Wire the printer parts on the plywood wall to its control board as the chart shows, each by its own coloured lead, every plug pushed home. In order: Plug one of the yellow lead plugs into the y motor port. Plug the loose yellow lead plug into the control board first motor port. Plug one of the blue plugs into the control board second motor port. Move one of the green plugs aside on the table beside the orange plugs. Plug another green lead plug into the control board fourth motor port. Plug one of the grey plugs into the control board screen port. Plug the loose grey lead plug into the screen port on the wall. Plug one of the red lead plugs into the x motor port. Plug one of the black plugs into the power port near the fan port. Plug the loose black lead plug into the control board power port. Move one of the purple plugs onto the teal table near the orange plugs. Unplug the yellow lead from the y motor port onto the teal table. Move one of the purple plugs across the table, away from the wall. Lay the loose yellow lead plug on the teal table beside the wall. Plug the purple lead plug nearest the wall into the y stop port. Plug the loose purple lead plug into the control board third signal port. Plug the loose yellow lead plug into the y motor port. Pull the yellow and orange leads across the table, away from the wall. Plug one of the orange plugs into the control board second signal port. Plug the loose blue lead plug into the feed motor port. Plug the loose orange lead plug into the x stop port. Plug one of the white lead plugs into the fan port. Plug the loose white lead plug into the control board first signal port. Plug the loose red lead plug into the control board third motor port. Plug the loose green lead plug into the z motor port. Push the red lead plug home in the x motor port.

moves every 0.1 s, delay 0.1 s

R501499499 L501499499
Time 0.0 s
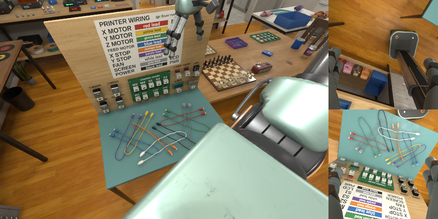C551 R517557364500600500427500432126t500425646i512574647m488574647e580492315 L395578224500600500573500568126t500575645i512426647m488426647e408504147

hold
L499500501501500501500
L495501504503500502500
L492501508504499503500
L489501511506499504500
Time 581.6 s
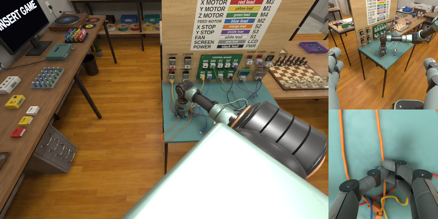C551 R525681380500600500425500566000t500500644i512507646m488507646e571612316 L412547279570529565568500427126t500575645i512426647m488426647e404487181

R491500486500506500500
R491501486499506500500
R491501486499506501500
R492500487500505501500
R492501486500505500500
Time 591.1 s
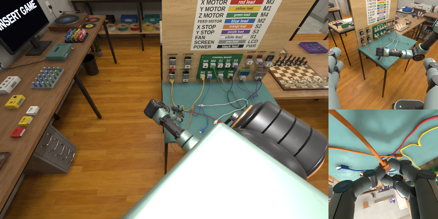C551 R526666374566565537468479592000t500495642i512515648m488501641e541628293 L412547279570529565568500427126t500575645i512426647m488426647e404487181

R503451486501487490500
R503450487501487490500
R503450487499488490500
R503450488498488490500
R504450489497489489500
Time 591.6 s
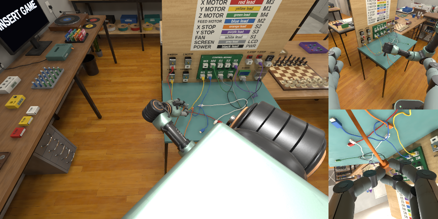C551 R527640367564554554444485581000t500495642i512516648m488501641e543630281 L412547279570529565568500427126t500575645i512426647m488426647e404487182

R504449490496490488500
R504449492495492487500
R505449494495493486500
R506449497494494485500
R507449499494496484500
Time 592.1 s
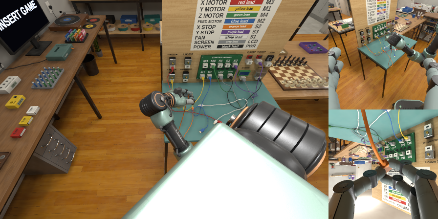C551 R529614363564546562429505570000t500495642i512516648m488501641e536630278 L412547279570529565568500427126t500575645i512426647m488426647e404487182

R507450500493498483500
R507450500493500482500
R506449499493501483500
R505449499493502485500
R504449499494502488500
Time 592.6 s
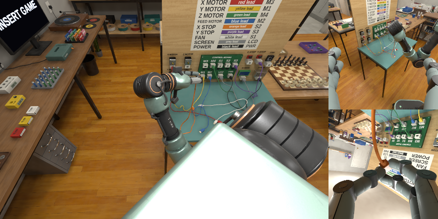C551 R532587363574533559432534565000t500495642i512516648m488501641e522627288 L412547279570529565568500427126t500575645i512426647m488426647e404487182

R504449499495501489500
R505449499495500490500
R505449501496498489500
R506449503497497488500
R507452503498497487500
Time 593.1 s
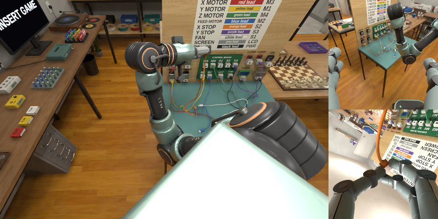C551 R534560363580523556441553561000t500495642i512516648m488501641e508618304 L412547279570529565568500427126t500575645i512426647m488426647e404487181

R506459503499497488500
R505469503499498491500
R503483501499499495500
R502494500
hold
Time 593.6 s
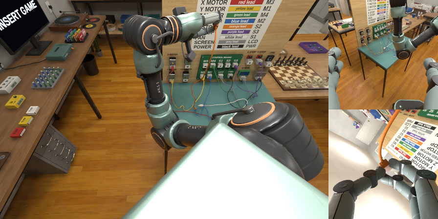C551 R536541364580512559449565557000t500495642i512516648m488501641e504610313 L412547279570529565568500427126t500575645i512426647m488426647e404487181

R502499499501500500500
hold
hold
R501500500
hold
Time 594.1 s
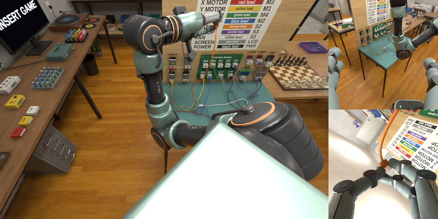C551 R536541364580511559449564557000t500495642i512516648m488501641e504611313 L412547279570529565568500427126t500575645i512426647m488426647e404487181

hold
hold
hold
hold
hold
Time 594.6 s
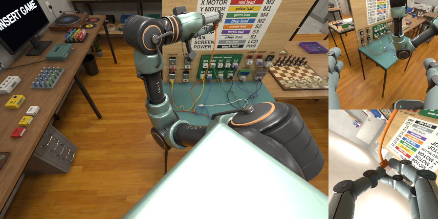C551 R536541364580511559449564557000t500495642i512516648m488501641e504611313 L412547279570529565568500427126t500575645i512426647m488426647e404487181

hold
hold
hold
hold
hold
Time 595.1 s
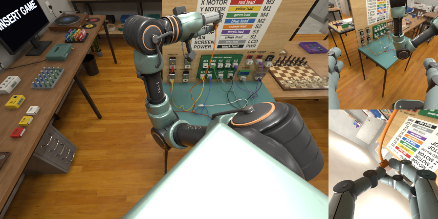C551 R536541364580511559449564557000t500495642i512516648m488501641e504611313 L412547279570529565568500427126t500575645i512426647m488426647e404487181

hold
hold
hold
hold
hold
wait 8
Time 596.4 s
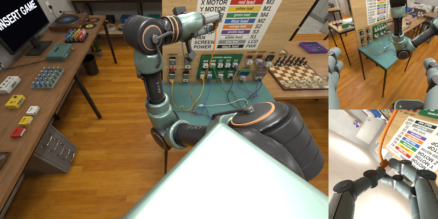C551 R536541364580511559449564557000t500495642i512516649m488502641e504611313 L412547279570529565568500427126t500575645i512426647m488426647e404487181

R499496499501499501500
R496493499501498503500
R493491500502498505500
R491490500502497506500
R491491500502497505500
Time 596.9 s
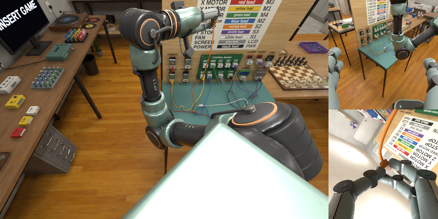C551 R533539365578514561445561557000t500495642i512516649m488502641e500608313 L412547279570529565568500427126t500575645i512426647m488426647e404487181

R491492500501497504500
R493493501501497504500
R495495501501497503500
hold
R500499500
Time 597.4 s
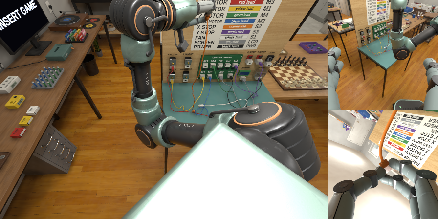C551 R529535365574517566438555555000t500495642i512516649m488502641e492603312 L412547279570529565568500427126t500575645i512426647m488426647e404487181

hold
hold
hold
hold
R502500499
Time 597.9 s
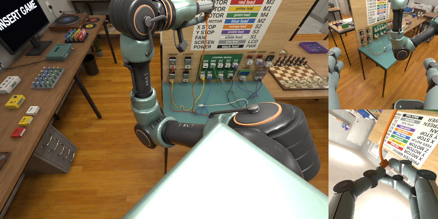C551 R529535365573517566438555555000t500495642i512516649m488502641e491602311 L412547279570529565568500427126t500575645i512426647m488426647e404487181

R503500499
hold
R502499499
hold
hold
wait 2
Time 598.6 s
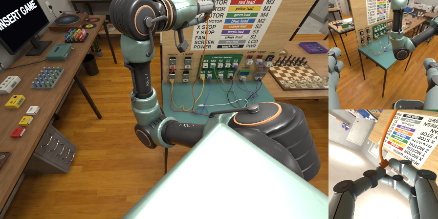C551 R529535365574517566438555555000t500495642i512516649m488502641e492603311 L412547279570529565568500427126t500575645i512426647m488426647e404487181

hold
hold
hold
hold
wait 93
R501496499501500501500
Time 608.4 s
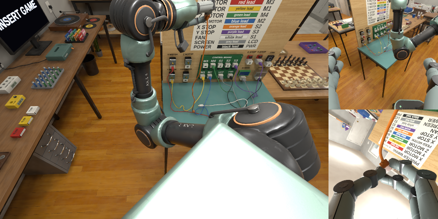C551 R529535365574517566438555555000t500495642i512516649m488502641e492603311 L412547279570529565568500427126t500575645i512426647m488426647e404487181

R501492499502500501500
R501489499502500501500
R500488499503499501500
R500487500504499501500
R500486500504499501500
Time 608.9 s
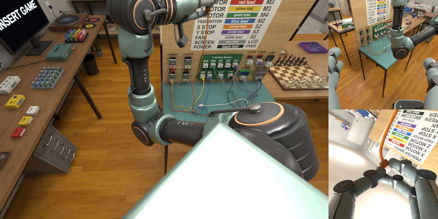C551 R528530365573516567436552557000t500495642i512516649m488502641e489599312 L412547279570529565568500427126t500575645i512426647m488426647e404487181

R500486500504499500500
R500488500503499500500
R501490499503499500500
R501493499
R501496500501500500500
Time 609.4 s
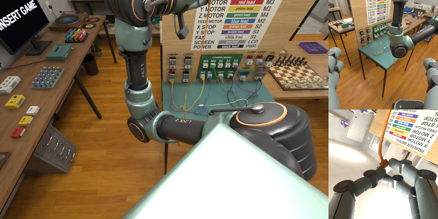C551 R528525365572512569435548559000t500495642i512516649m488502641e487596313 L412547279570529565568500427126t500575645i512426647m488426647e404487181

hold
hold
R502500499
hold
hold
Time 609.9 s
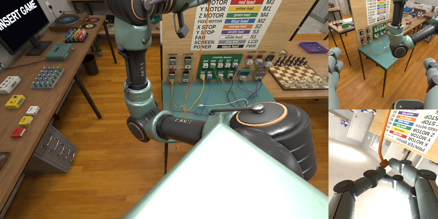C551 R528525365572512569435548559000t500495642i512516649m488502641e487596313 L412547279570529565568500427126t500575645i512426647m488426647e404487181

hold
hold
hold
hold
hold
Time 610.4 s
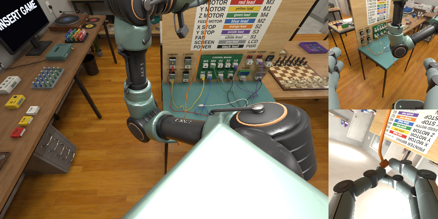C551 R528525365572512569435548559000t500495642i512516649m488502641e487596313 L412547279570529565568500427126t500575645i512426647m488426647e404487181

hold
hold
hold
hold
hold
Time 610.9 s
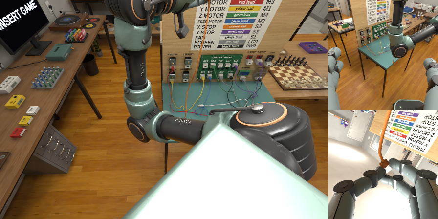C551 R528525365572512569435548559000t500495642i512516649m488502641e487596313 L412547279570529565568500427126t500575645i512426647m488426647e404487181

hold
hold
hold
hold
hold
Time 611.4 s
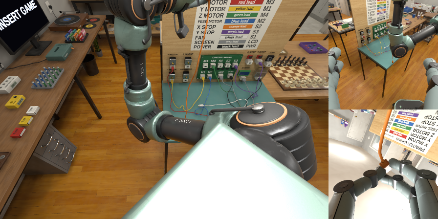C551 R528525365572512569435548559000t500495642i512516649m488502641e487596313 L412547279570529565568500427126t500575645i512426647m488426647e404487181

hold
hold
hold
hold
hold
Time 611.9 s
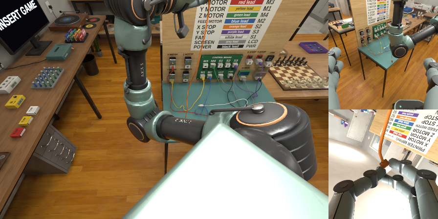C551 R528525365572512569435548559000t500495642i512516649m488502641e487596313 L412547279570529565568500427126t500575645i512426647m488426647e404487181

hold
hold
hold
hold
hold
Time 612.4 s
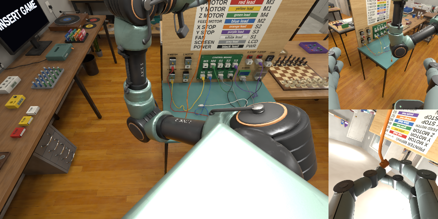C551 R528525365572512569435548559000t500495642i512516649m488502641e487596313 L412547279570529565568500427126t500575645i512426647m488426647e404487181

hold
hold
hold
hold
hold
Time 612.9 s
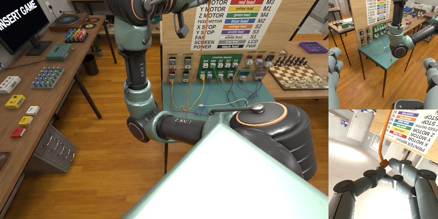C551 R528525365572512569435548559000t500495642i512516649m488502641e487596313 L412547279570529565568500427126t500575645i512426647m488426647e404487181

hold
hold
hold
hold
hold
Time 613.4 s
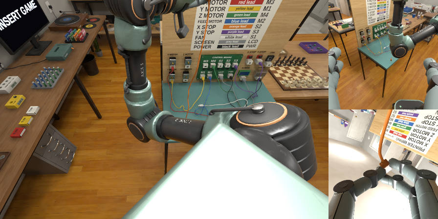C551 R528525365572512569435548559000t500495642i512516649m488502641e487596313 L412547279570529565568500427126t500575645i512426647m488426647e404487181

hold
hold
hold
hold
hold
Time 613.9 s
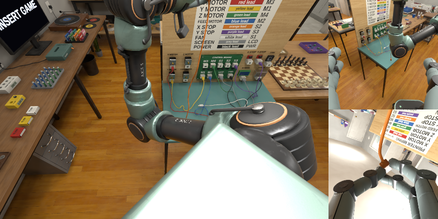C551 R528525365572512569435548559000t500495642i512516649m488502641e487596313 L412547279570529565568500427126t500575645i512426647m488426647e404487181

hold
hold
hold
hold
hold
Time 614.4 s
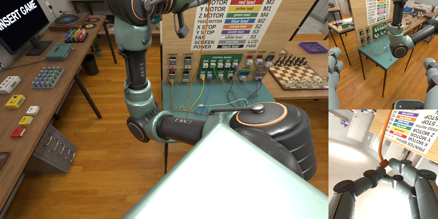C551 R528525365572512569435548559000t500495642i512516649m488502641e487596313 L412547279570529565568500427126t500575645i512426647m488426647e404487181

hold
hold
hold
hold
hold
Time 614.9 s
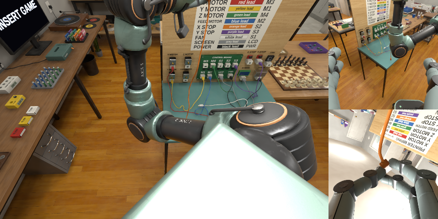C551 R528525365572512569435548559000t500495642i512516649m488502641e487596313 L412547279570529565568500427126t500575645i512426647m488426647e404487181

hold
hold
hold
hold
hold
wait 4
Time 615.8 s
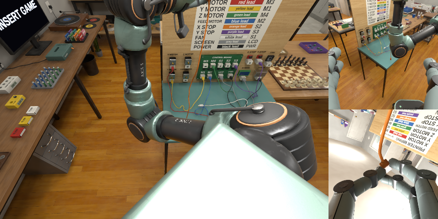C551 R528525365572512569435548559000t500495642i512516649m488502641e487596313 L412547279570529565568500427126t500575645i512426647m488426647e404487181

hold
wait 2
R501504512500500495500
R501510523500500490500
R502518528498500489500
R504525526497500490500
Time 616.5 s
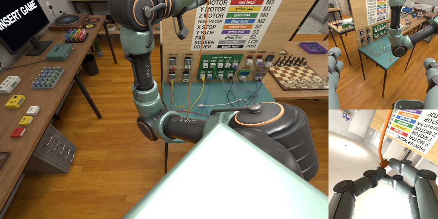C551 R528527372573505568440554559000t500495642i512516649m488502641e493600317 L412547279570529565568500427126t500575645i512426647m488426647e405488182

R506530519496501493500
R507534512494501495500
R507535506494501497500
R507536503494501498500
R507536502494501499500
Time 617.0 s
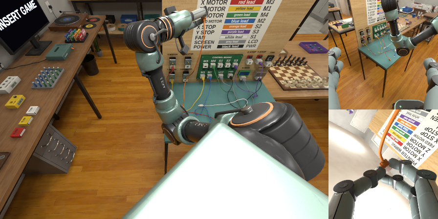C551 R530544379574503567448565555000t500495642i512516649m488502641e513612318 L412547279570529565568500427126t500575645i512426647m488426647e404487181

R507536501493501499500
R507536500493501499500
R508536499493501498500
R508536499493501498500
R509536499493501498500
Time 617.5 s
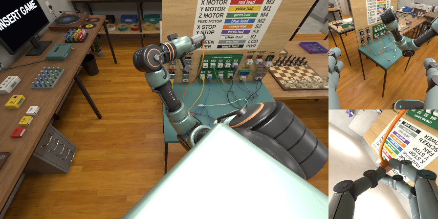C551 R533564380576508565451573548000t500495642i512516649m488502641e528620313 L412547279570529565568500427126t500575645i512426647m488426647e404487181

R508532499494500499500
R507526498495500499500
R504515498
R502505499498500500500
hold
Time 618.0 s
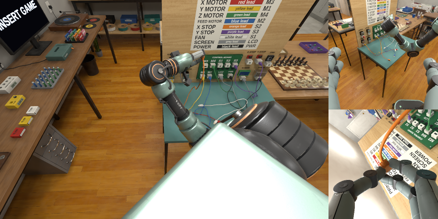C551 R536577380576512564453578542000t500495642i512516649m488502641e539624307 L412547279570529565568500427126t500575645i512426647m488426647e404487181

hold
hold
hold
hold
R500498499
